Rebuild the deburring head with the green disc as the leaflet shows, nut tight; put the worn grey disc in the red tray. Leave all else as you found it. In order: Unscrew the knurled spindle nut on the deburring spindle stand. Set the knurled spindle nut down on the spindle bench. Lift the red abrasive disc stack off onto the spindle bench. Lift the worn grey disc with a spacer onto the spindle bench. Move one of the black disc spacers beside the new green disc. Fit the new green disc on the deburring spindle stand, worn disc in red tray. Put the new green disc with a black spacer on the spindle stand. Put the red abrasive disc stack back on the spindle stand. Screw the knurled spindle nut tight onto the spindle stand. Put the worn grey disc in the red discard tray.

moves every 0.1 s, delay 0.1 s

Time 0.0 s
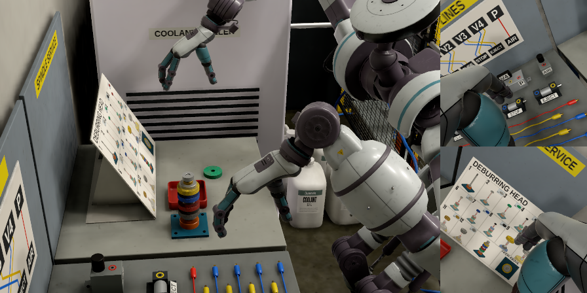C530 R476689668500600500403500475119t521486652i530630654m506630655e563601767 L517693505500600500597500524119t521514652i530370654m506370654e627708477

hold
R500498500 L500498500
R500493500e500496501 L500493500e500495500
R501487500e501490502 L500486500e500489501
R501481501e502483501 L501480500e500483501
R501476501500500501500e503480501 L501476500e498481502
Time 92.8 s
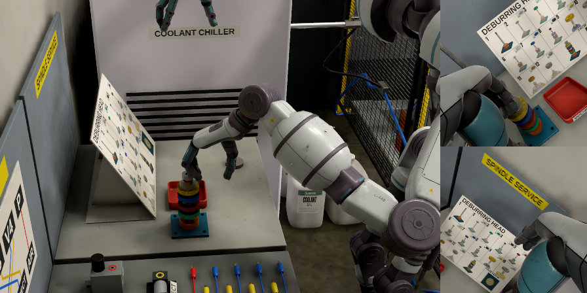C530 R476644667500600500403500475119t521486652i530630654m506630655e568553763 L494713578500600501600500498053t521482653i530410654m506408653e603707514

L485502490499486499500i499492500m499496501
L483502501499485499500i500488501m500496501
L482503511499486500500i501486501
L482502521500487500500i502485501
L484502528500488500500i502489501
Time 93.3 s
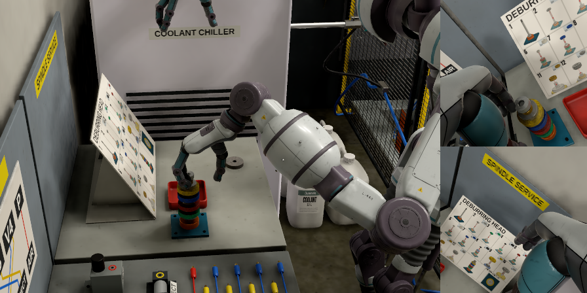C530 R476644667500600500403500475119t521486652i530630654m506630655e568553763 L486713578500600502597500524061t522482653i528397654m506403655e595709522

L491501521499493500500i503499500
L497500508i502503500
Li500506500m501502499
Li499506500m501503499
L501499502m501504499
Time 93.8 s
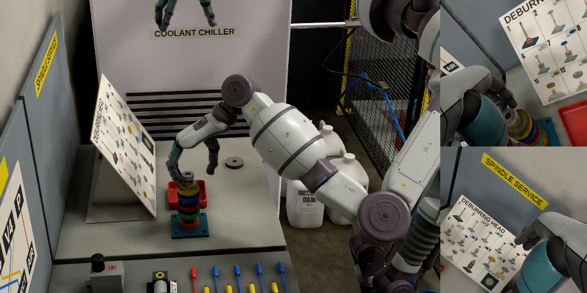C530 R476644668500600500403500475119t521486652i530630654m506630655e568553763 L483714584500600501595500530062t521482653i530400655m506399655e590710527

L500499512i500504500
L500499521i500504500m500505499
L505500524500500500500m501508499e492502509
L512500520m501512498
L518500508i500499500m501514498
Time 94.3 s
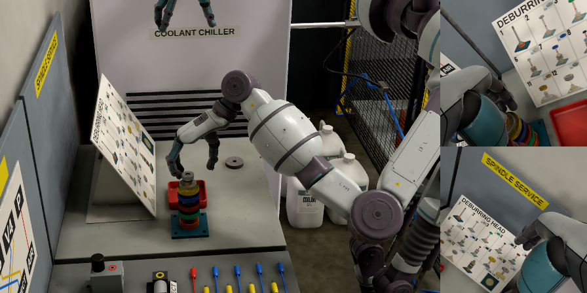C530 R475645668500600500403500475119t521486652i530630654m506630655e568553763 L484714591500600501596500529062t521482653i530403655m506394655e588710530

L520500496m499514498
L519499484m499510498
L516500475
L509502470m498499500
L502503471m498495502
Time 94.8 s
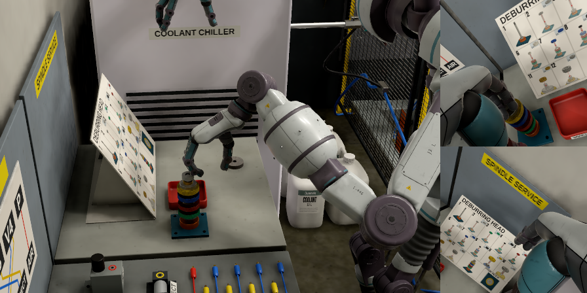C530 R476644668500600500403500475119t521486652i530630654m506630655e568554763 L493713587499600500596501529054t521482653i530403655m507412652e594711526

L494503475m499494502
L488503481i499492500m500493501
L482503491i499488501m500495501
L479503501i500485501
L478503513i501481502
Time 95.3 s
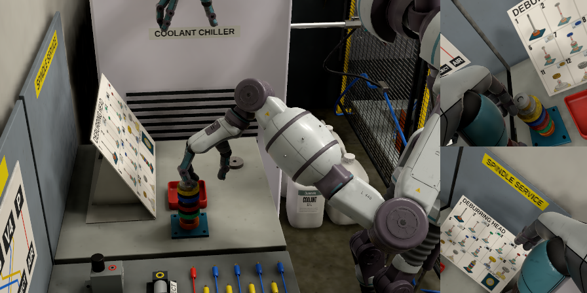C530 R476644667500600500403500475119t521486652i530630654m506630655e568554763 L490713577500600500595500530053t522482653i528414653m506403654e598710521

L479502522i502483501e480497515
L479501517i504493501
L480499501500499500500i503500500
L488499495500493501500i501507500
L496500495500487501500i500509500
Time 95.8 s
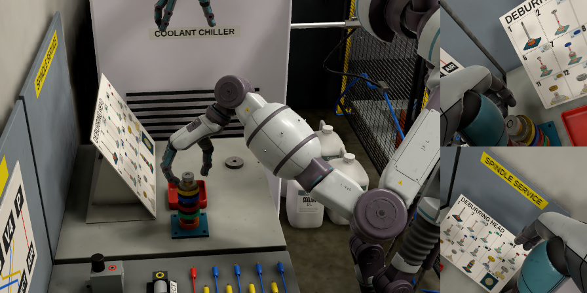C530 R476645669500600500403500475119t521486652i530630654m506630655e568553763 L479714582500600501594499534062t522482653i531396655m505403655e588708528

L500501498500485500500
L499501501500485500500
L499500502500490500500
hold
hold
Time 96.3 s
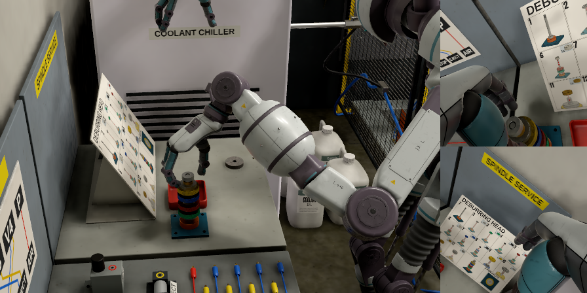C530 R475645668500600500403500475119t521486652i530630654m506630655e568553763 L478714582500600502585499552059t521482653i530402655m505403655e585710533

hold
hold
hold
L499501500
hold
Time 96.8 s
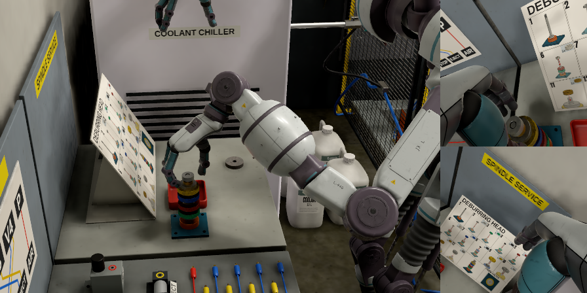C530 R476644668500600500403500475119t521486652i530630654m506630655e568553763 L479714582500600501585499552059t521482653i530402655m505403655e585710533

hold
hold
Lt500499500i500502500m500502500
Lt500496500i500506500m500505500
Lm500505500
Lt500496500i500506500m500505500
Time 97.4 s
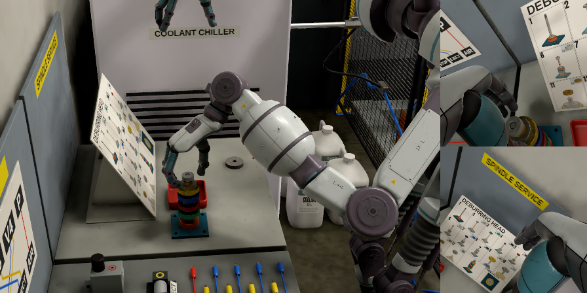C530 R476644668500600500403500475119t521486652i530630654m506630655e568553763 L479714581500600501585499552053t522480653i530406655m506406655e585710533

Lt500496500i500506500m500505500
Lt500496500i500506500m500505500
Lt500496500i500506500m500506500
Lt500496500i500506500m500506500
Lt500496500i500506500m500506500
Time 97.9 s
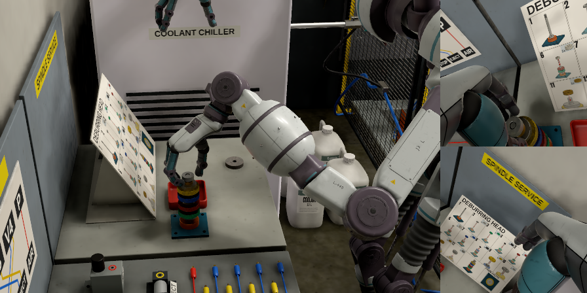C530 R476644668500600500403500475119t521486652i530630654m506630655e568553763 L479714581500600501585499552037t522473653i530416655m506415655e585710533

Lt500496500i500507500m500506500
Lt499496500i500507500m500506500
Lt499495500i500501499m500506500
Lt500495500m500506500
Lt500499500i499503499m500501499
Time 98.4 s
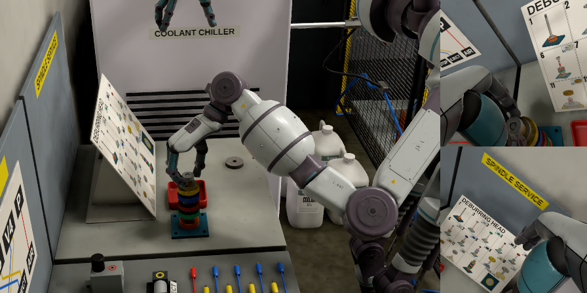C530 R476645668500600500403500475119t521486652i530630654m506630655e568553763 L478714581500600501585499552026t521468653i530420655m506423655e585710533

Lt501489497i499512497m501504497
Lt502478494i499519495m501508496
Lt503468489i499525491m501512495
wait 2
L501500501499511500500
L501500501500522500500
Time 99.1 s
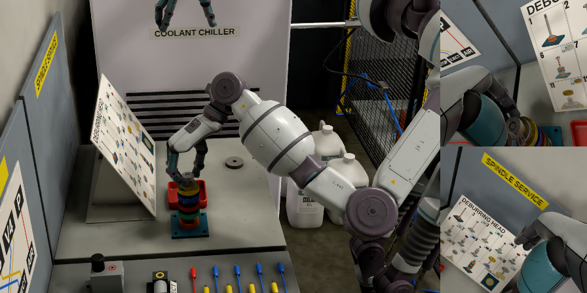C530 R476645668500600500403500475119t521486652i530630654m506630655e568553763 L478714581500600501585499552022t521466653i529422655m506424654e585710533

L501500500500526500500e514492478
L501500500501527500500
L501500500501527500500
L501500500501527500500
L501499500501527500500
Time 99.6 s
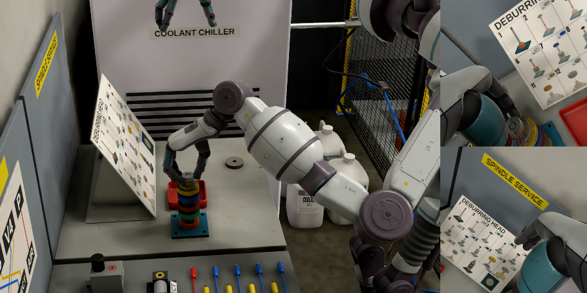C530 R476645668500600500403500475119t521486652i530630654m506630655e568553763 L478714582501600500600499510022t521466653i529422655m506424654e591706523

L501499500501527500500
L501499500501527500500
L501499500501527500500
L501499499501527500500
L501499499501527500500
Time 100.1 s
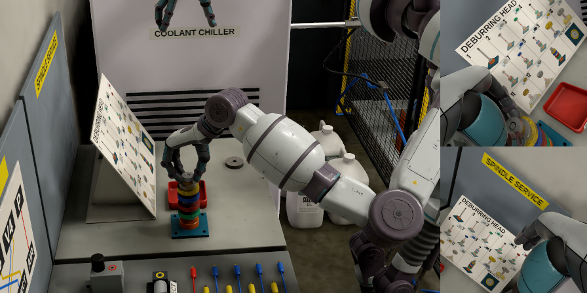C530 R476645668500600500403500475119t521486652i530630654m506630655e568553763 L479714582501600500590499457022t522466653i529422655m506424654e593700516

L501499500501527500500
L502499500501527500500t498470490m500508497
L502499501500527500500
L502499501500526500500t493471490i501526491
L501499500500492500500
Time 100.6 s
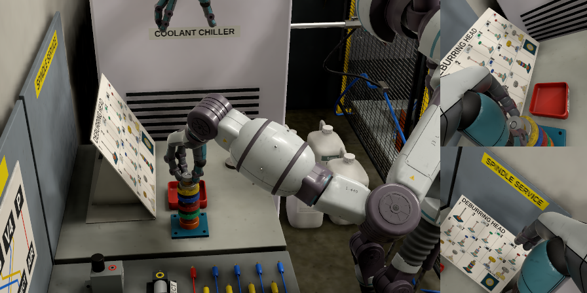C530 R475645668500600500403500475119t521486652i530630654m506630655e568553763 L479714581500600500564500423019t529464653i528421655m505427654e590697516

Lt490472490m502508496
Li498522491
hold
Lt494472490m501512495
Lt496483495i498513496m501507498
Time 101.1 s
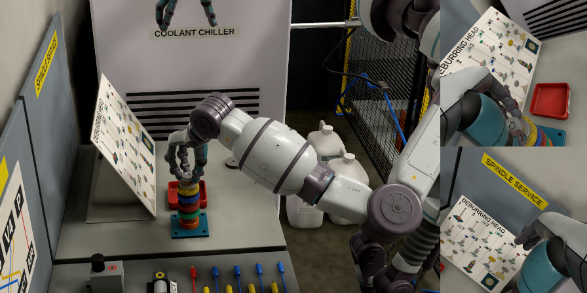C530 R476644668500600500403500475119t521486652i530630654m506630655e568553763 L479714582500600500569500428020t525464653i532424655m505424654e591698516

Lt499497500i500502500m500501500
L499499498t500501500i500499500m500499500
L499499498
Li500500499m500499499
L499499499t499501500m500499500
L499494499t499504500i500497500m500496500
